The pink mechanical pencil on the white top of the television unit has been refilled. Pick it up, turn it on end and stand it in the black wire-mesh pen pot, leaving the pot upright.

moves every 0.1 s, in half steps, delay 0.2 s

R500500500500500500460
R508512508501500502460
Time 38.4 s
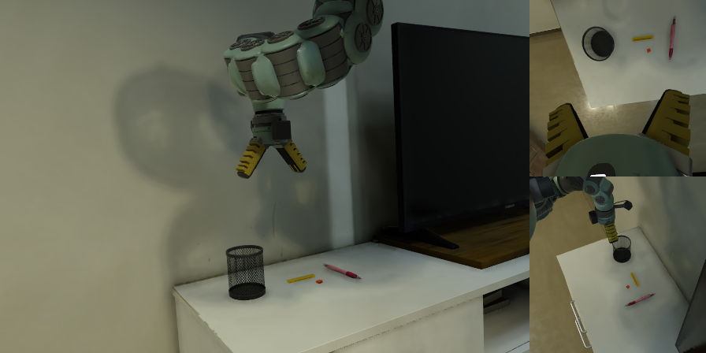C504 R504514454500600499588500547087e497467415

R517530519503500503460
R534552533505500502500
R548568544510500502460
R556578547511498504460
R561580548511498506465
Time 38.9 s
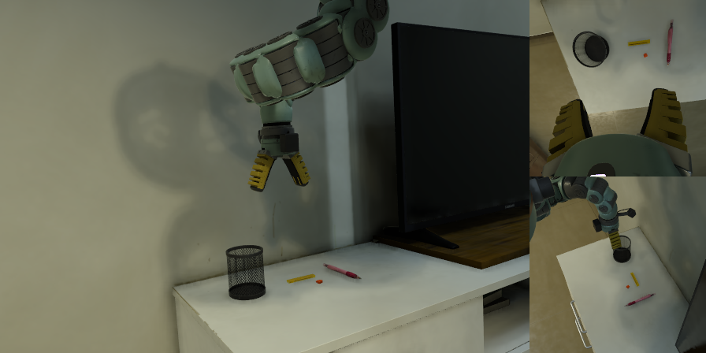C504 R509522459499600501588501548071e499470418

R562580547513498505500
R565580543513500505500
R567580538511500506500
R571578536511498504500
R572578534511498504500
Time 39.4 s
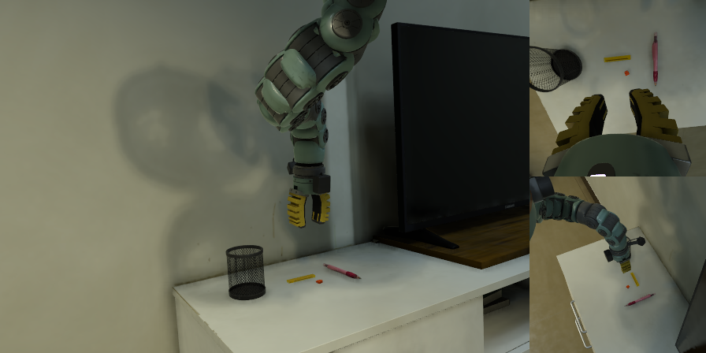C504 R524543470494599510588500548034e510482427

R572578529511500506500
R570570524511500504500
R560556517510500502500
R542542510508500503500
R530528509505500502500
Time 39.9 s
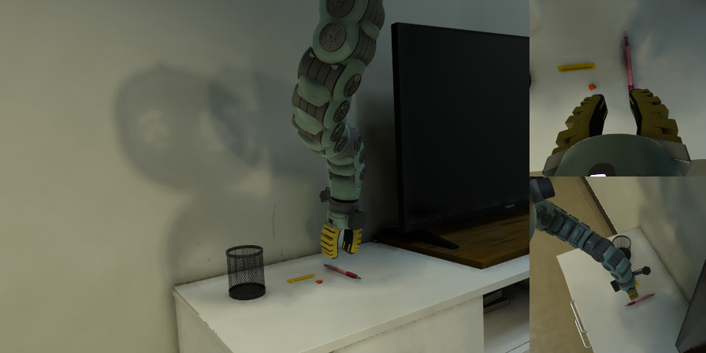C504 R541563478490598518587500549033e528494435

R517514503
R509506500
hold
hold
R501502502500500500487
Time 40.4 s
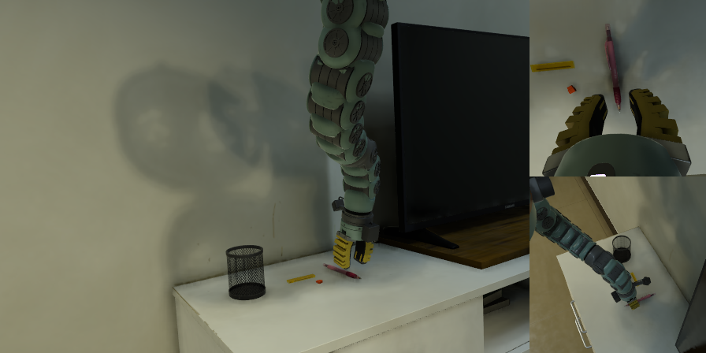C504 R547568479488597521587500549033e536498437

R499512503
R497524503503500501500
R497528503
R498526501
R499520498
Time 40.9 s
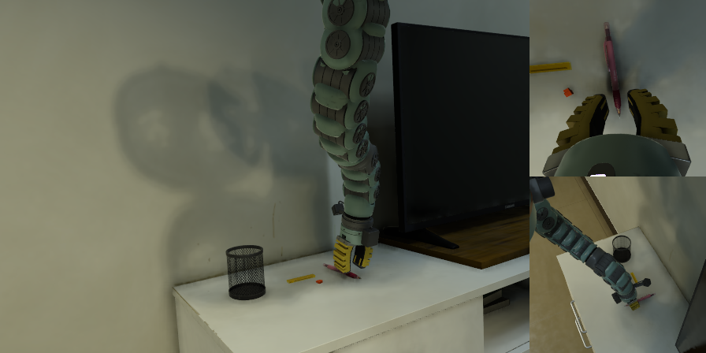C504 R546572480488597522587500549026e538498437

R501514497500500500485
R502510499
R500510500
hold
hold
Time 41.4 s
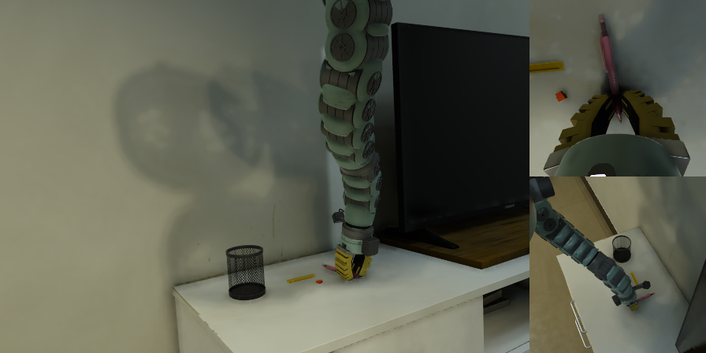C504 R546576480488597522587500549010e541499439

hold
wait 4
R498490501501496497500
R496470502503492492500
R491454500503486488500
R489448496505480482500
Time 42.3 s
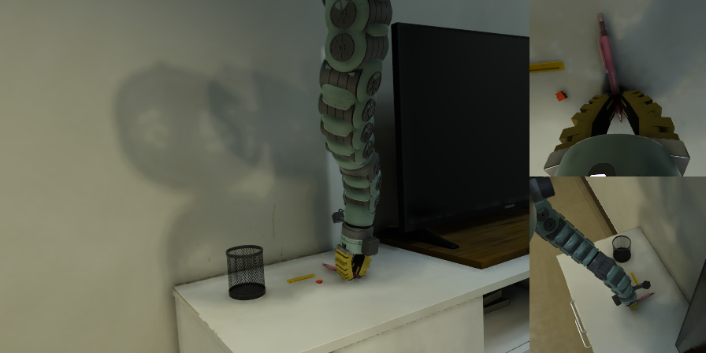C504 R546575480488597521587500549009e540499438

R488450497505476478500e448484477
R488452497505472476500
R484456498506470473500
R483456497506470473500
R480460494506470473500
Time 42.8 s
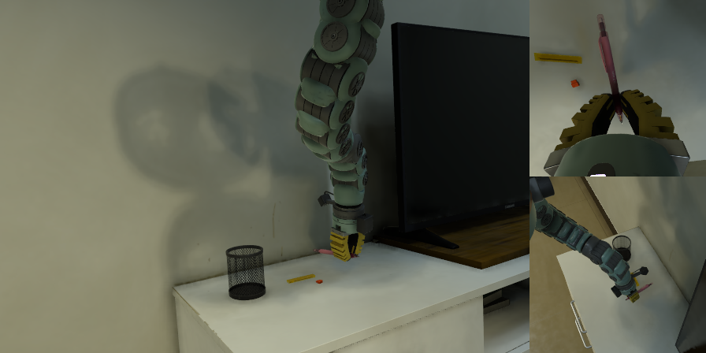C504 R544562479499597524575485564009e528496432

R481458496508470473500
R479460496508470473500
R475462494506472473500
R473464494506472473500
R473464494508470473500
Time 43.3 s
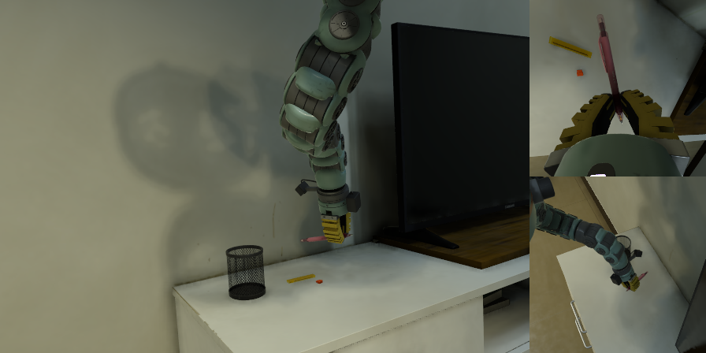C504 R539551478514594532550465579009e519493424

R472466495508470473500
R471468493506470473500e478488466
R471468493506470473500
R470470491508470473500
R467472490508472473500
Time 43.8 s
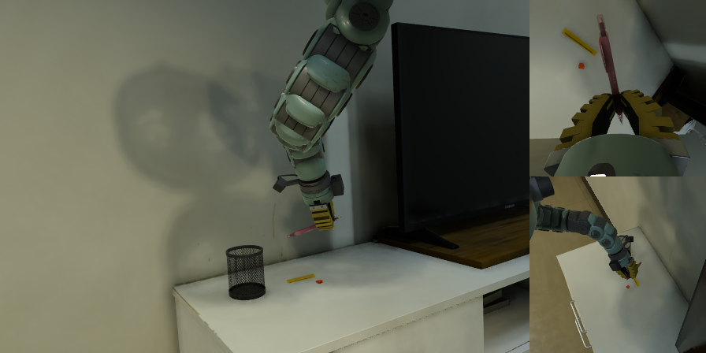C504 R532542476526586543515452586009e513490413

R467474490506472473500
R465474491506470473500
R465476491506470475500
R465478489506470475500
R465480491506472473500
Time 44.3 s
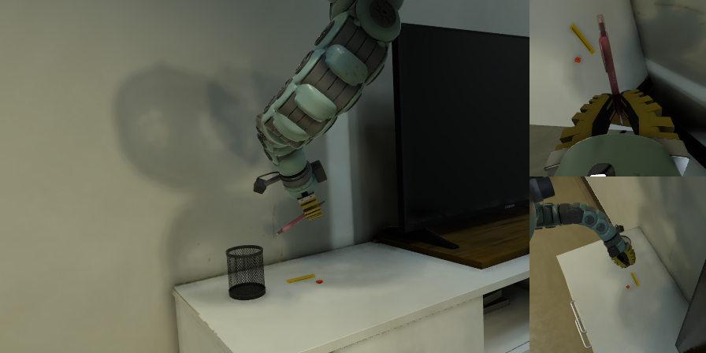C504 R523534474533576556481448583009e512489404

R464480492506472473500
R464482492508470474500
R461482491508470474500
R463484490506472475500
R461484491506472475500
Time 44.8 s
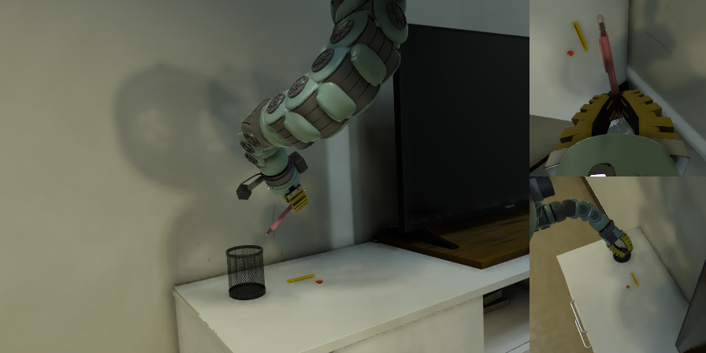C504 R515529472533566567451451572009e513490399

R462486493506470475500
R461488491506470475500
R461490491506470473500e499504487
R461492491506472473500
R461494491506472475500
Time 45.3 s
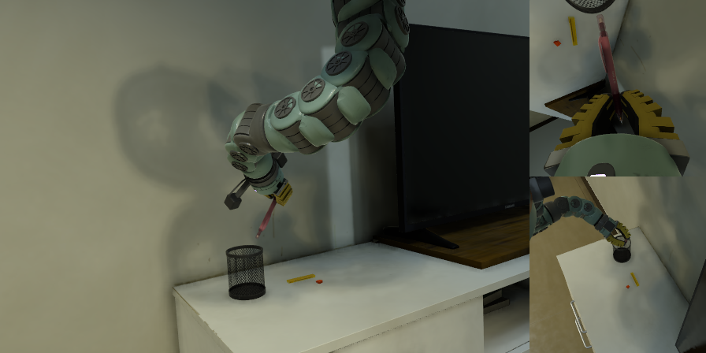C504 R504525470527554580422463551009e515492395

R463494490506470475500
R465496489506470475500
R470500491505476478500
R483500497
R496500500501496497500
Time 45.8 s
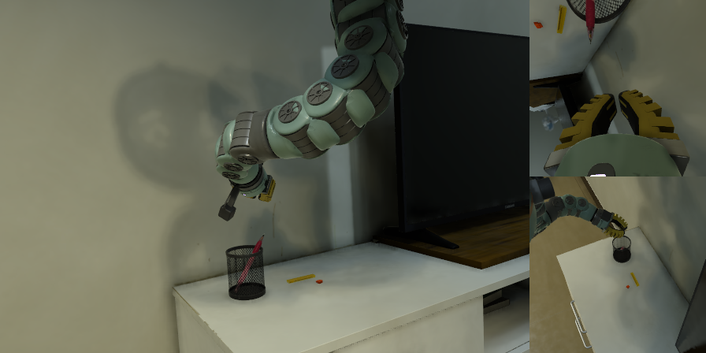C504 R495524468517545587407479529006e515493394

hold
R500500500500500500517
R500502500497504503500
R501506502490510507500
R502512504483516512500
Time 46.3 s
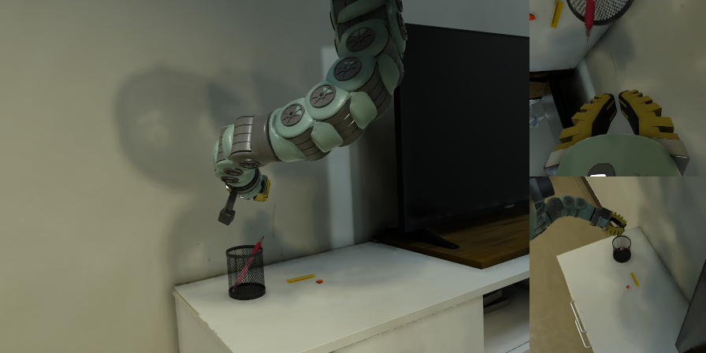C504 R493524467515543589404484524006e516494394

R502516504479520516500
R503518501476522519500
R503520503476522519500
R503520503475522518500
R503520501473524518500
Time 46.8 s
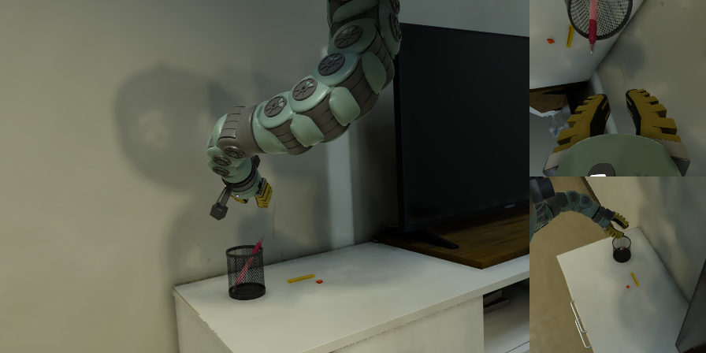C504 R494527467521557579411478539025e510491396

R503518501473524518500
R503520501475522518500
R503520503476522519500
R503520503474524520500
R503518503473524518500
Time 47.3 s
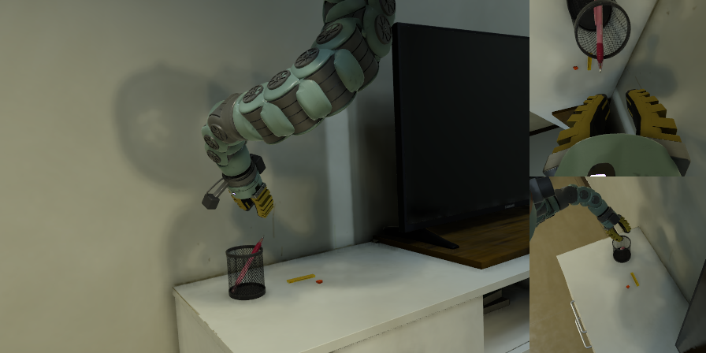C504 R494532468524577559425476562025e503486402

R503518501475522518500
R503518501476522519500
R503518501476524519500
R503518503473524518500
R503518503473522518500
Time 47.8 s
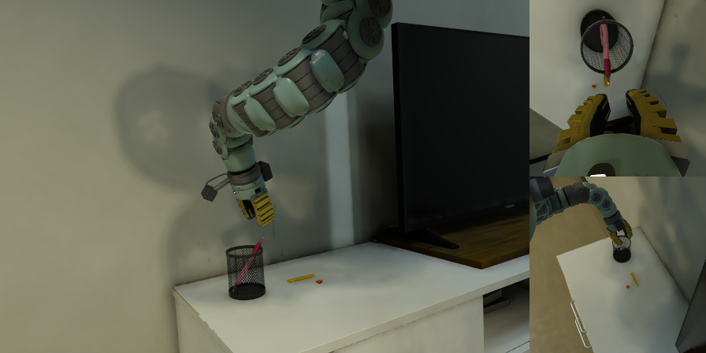C504 R495537468519591536444480580025e499483411

R503518503476522519500
R503518501476524519500
R503516501477520517500
R503512503482516514500
R503508501487512510500
